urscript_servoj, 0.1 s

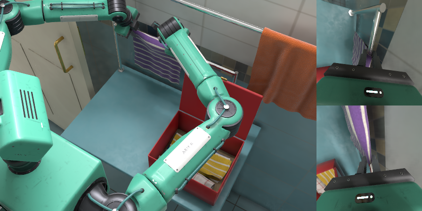R joints 92 15 -89 73 -112 78 -32, 778 -33 311, 45 0 -89, 89 3 45, 17. L joints 102 32 -105 82 80 -66 -35, 776 192 305, 44 0 -90, 90 3 44, 17. Torso joints 689. Base. Camera -87 -480 1328, 48 31 -82, 53 -85 -1
servoj([1.6092, 0.2680, -1.5470, 1.2754, -1.9523, 1.3602, -0.5534]) # right
rq_move(217) # right
servoj([1.7840, 0.5668, -1.8384, 1.4281, 1.4015, -1.1441, -0.6182]) # left
rq_move(216) # left
set_torso([0.689])
set_base([0.000, 0.000, 0.0000])

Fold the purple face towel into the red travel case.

servoj([1.6126, 0.2701, -1.5454, 1.2828, -1.9495, 1.3656, -0.5505]) # right
rq_move(223) # right
servoj([1.7898, 0.5705, -1.8361, 1.4364, 1.4038, -1.1505, -0.6158]) # left
rq_move(222) # left
set_base([0.000, 0.000, 0.0004])
